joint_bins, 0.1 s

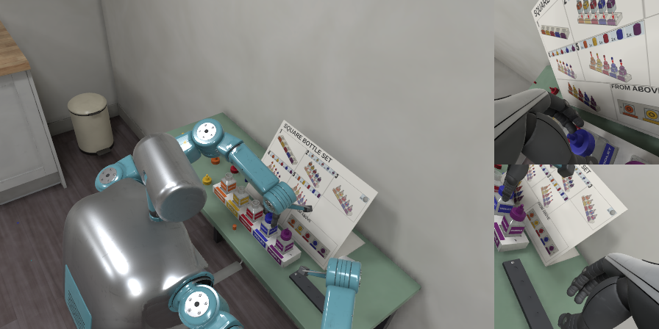R joints 125 88 -86 125 96 -76 17, 440 -342 152, -1 0 -100, 92 39 -1, 25, tips 15 27 124, 24 67 125, 6 66 125. L joints 127 -10 -101 81 96 -111 147, 479 -29 105, 1 0 -100, -46 -89 0, 44, tips 15 -17 124, 23 -76 125, 7 -76 125. Torso joints 197. Base. Camera -148 -657 1092, 47 58 -66, 81 -59 6

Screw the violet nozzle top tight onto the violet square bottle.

128 128 128 128 128 128 128 67 128 128 128 128 128 128 128 128 128 128 127 128 126 129 127 129 118 128 128 128 128 128 128 128 128 128 128 128 128 128
